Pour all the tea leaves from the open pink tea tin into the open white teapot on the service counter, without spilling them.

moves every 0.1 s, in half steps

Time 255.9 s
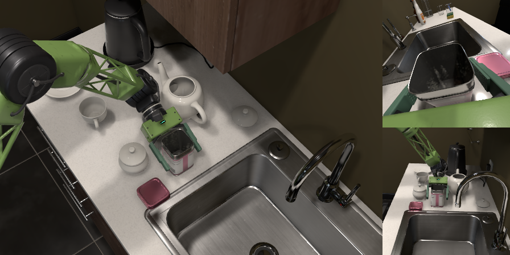C555 R503793429554538425419500442104e416683420

hold
hold
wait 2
R494488508
R486472518
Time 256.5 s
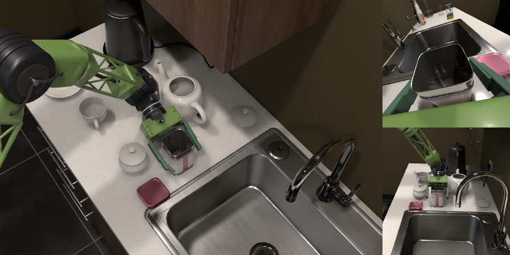C555 R502791430554538425419500442104e416683420

R478454529
R475444536
R470432541
R469426543
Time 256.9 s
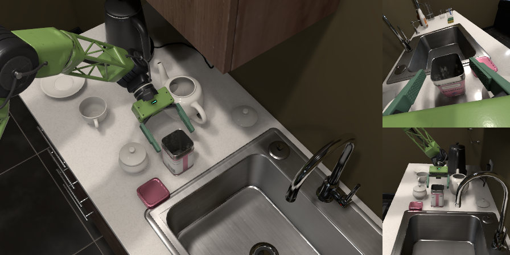C555 R496778438554538425419500442104e408678419

R470430541
R475438535
R483456525
R488470514
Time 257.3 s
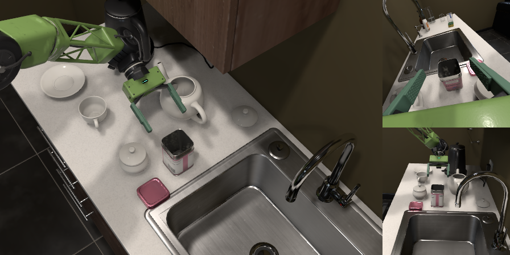C555 R491766445554538425419500442104e401673419

R496486507
hold
hold
hold
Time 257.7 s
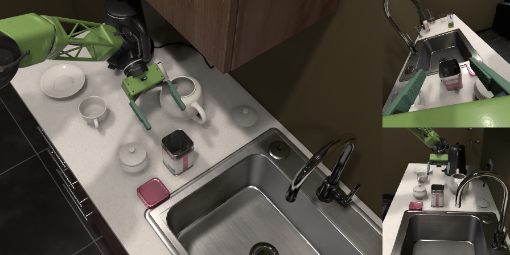C555 R491765445554538425419500442104e400673419

hold
hold
hold
hold
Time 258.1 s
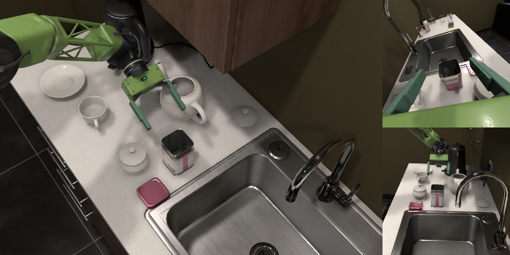C555 R491765445554538425419500442104e400673419

hold
hold
hold
hold
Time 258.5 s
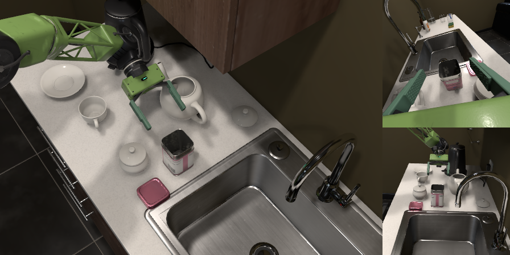C555 R491765445554538425419500442104e400673419

done
